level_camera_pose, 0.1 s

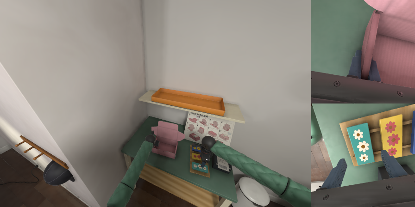R 353 795 490, 1 100 2, 28 -3 96, 72. L -11 884 714, 16 86 49, 95 0 -32, 9. Base. Camera 909, 0 50 86, 100 0 0
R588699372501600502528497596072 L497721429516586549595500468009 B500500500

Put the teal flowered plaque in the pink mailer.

R588703372 L497722428517585550595500469000
